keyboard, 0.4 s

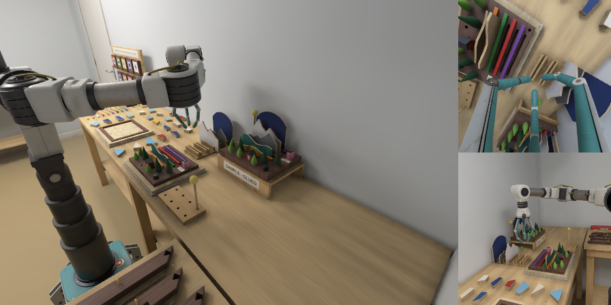R -191 398 986, 7 100 -3, 77 -4 64, 30, tips 0 -16 199, 21 12 199, -21 12 200. Base. Camera 554, -1 48 88, 100 2 0

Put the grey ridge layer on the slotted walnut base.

> d88 f10 w41 i2 q1 j1
